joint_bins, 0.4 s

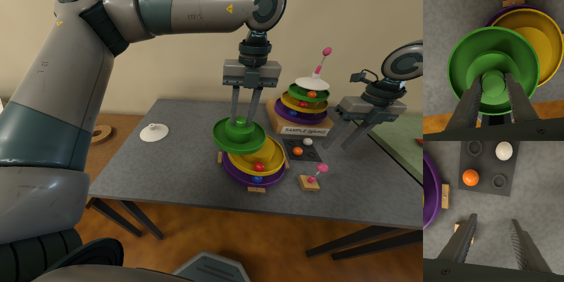R joints 125 49 -119 106 -69 82 -139, 569 -302 979, 0 1 -100, 16 -99 -1, 54. L joints 117 20 -91 104 -63 93 -87, 507 25 1063, -1 1 -100, 16 -99 -1, 39. Torso joints 595. Camera 135 19 1324, 69 19 -69, 26 -97 0

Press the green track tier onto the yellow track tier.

128 128 128 128 128 128 128 108 122 105 127 104 122 127 126 60 128
